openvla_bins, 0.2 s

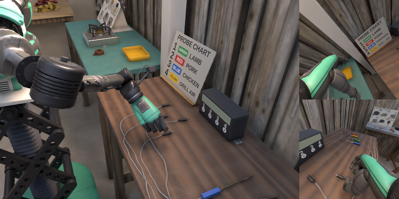R 44 96 885, 42 64 65, 44 48 -76, 14, tips 17 27 106, 17 67 108, 6 44 75, -10 40 66, -21 39 60. L -173 -412 1105, 0 84 55, -92 22 -33, 96, tips 15 12 123, 21 -106 124, 4 -106 125, -13 -107 122, -28 -104 102. Base. Camera 621, 0 -83 -55

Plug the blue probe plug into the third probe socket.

130 137 134 131 135 131 36 128 128 128 128 128 128 128 128 128 128 128 128 128 128 128 128 128 128 128 128 128 255 128 128 128 128 128 128 128 128 128 128 128 128 128 128 128 128 128 128
